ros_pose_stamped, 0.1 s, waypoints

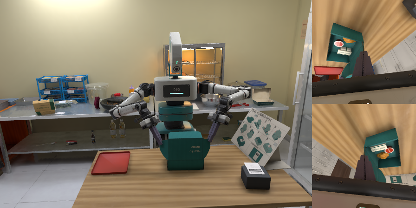R 551 -149 173, 38 43 -82, -80 60 -5, 1. L 560 148 182, 36 -46 -81, 83 55 6, 1. Base. Camera 1769 -197 768, -96 2 -27, 3 100 -3
right_pose: {position: {x: 0.5514, y: -0.1489, z: 0.1735}, orientation: {x: -0.435, y: 0.848, z: 0.113, w: 0.280}}
right_gripper: {position: 0.0007}
left_pose: {position: {x: 0.5599, y: 0.1477, z: 0.1825}, orientation: {x: 0.457, y: 0.835, z: -0.121, w: 0.282}}
left_gripper: {position: 0.0007}
base: {forward: 0.0000, left: 0.0000, turn_left: 0.000}

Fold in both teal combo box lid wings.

right_pose: {position: {x: 0.5436, y: -0.1419, z: 0.1695}, orientation: {x: -0.371, y: 0.877, z: 0.095, w: 0.291}}
right_gripper: {position: 0.0000}
left_pose: {position: {x: 0.5517, y: 0.1420, z: 0.1747}, orientation: {x: 0.395, y: 0.865, z: -0.103, w: 0.291}}
left_gripper: {position: 0.0000}
base: {forward: 0.0003, left: 0.0000, turn_left: 0.000}
